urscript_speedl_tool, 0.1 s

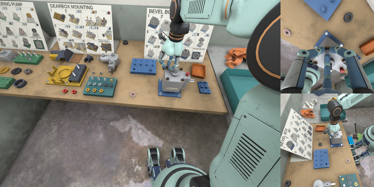R 143 412 429, 0 100 0, 100 0 4, 15, tips 0 -16 146, 13 7 146, -14 8 146. Camera 560, 0 85 53, 100 0 0

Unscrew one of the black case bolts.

speedl(in_tool([0.000, 0.000, 0.019, 0.01, 0.00, 2.24]), a=5)
rq_move(227)
set_thumb([0.000, 0.000, 0.000])
set_index([0.000, 0.000, 0.000])
set_middle([0.000, 0.000, 0.000])
